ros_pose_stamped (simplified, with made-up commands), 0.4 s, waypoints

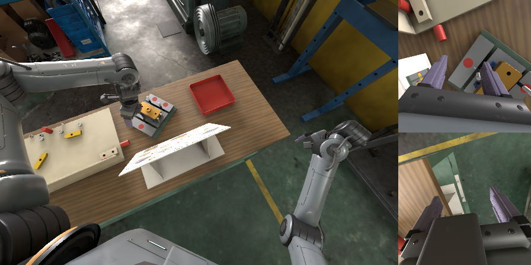R 542 -360 126, 0 0 -100, -74 -67 0, 94. L 396 442 126, -23 23 -95, 94 29 -16, 64. Base. Camera 212 21 777, 34 13 -93, 37 -93 0
right_pose: {position: {x: 0.5418, y: -0.3596, z: 0.1258}, orientation: {x: -0.915, y: 0.405, z: -0.001, w: 0.001}}
right_gripper: {position: 0.0940}
left_pose: {position: {x: 0.3960, y: 0.4419, z: 0.1259}, orientation: {x: -0.597, y: -0.785, z: -0.021, w: 0.162}}
left_gripper: {position: 0.0638}
base: {forward: 0.0000, left: 0.0000, turn_left: 0.000}

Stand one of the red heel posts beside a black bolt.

right_pose: {position: {x: 0.5419, y: -0.3599, z: 0.1260}, orientation: {x: -0.914, y: 0.405, z: -0.001, w: 0.001}}
left_pose: {position: {x: 0.3389, y: 0.4549, z: 0.0965}, orientation: {x: -0.443, y: -0.845, z: -0.085, w: 0.287}}
base: {forward: 0.0001, left: 0.0000, turn_left: 0.000}
